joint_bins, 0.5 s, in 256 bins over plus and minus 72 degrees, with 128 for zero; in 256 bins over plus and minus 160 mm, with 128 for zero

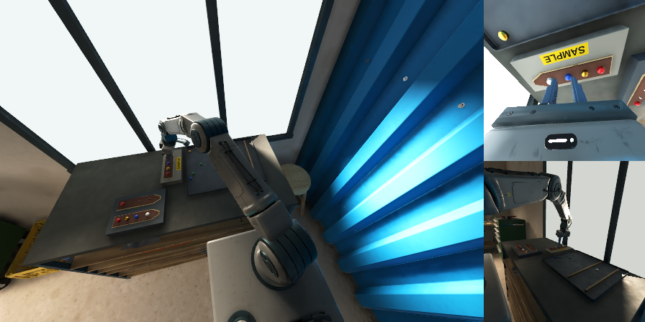R joints -21 66 16 55 -1 49 -52, 677 383 83, 6 29 -95, -98 20 0, 26. Torso joints 543. Base. Camera -2 132 770, 62 -15 -77, -24 -97 0

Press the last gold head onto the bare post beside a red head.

143 142 133 105 132 136 114 61 128 128 128 128
